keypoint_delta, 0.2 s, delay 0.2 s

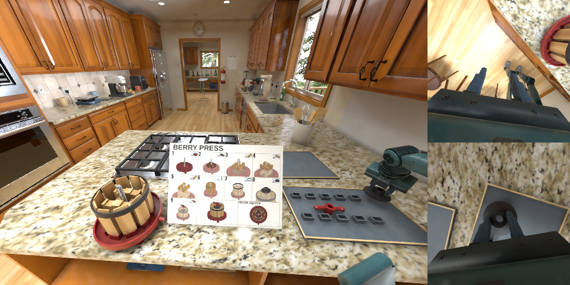R 673 444 416, 37 91 19, 46 0 -89, 34. L -512 253 106, -1 100 -2, 89 2 45, 52. Base. Camera 525, 0 48 88, 100 0 0

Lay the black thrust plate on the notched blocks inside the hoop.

R411433473489500502493500528 L499501500 B500500500
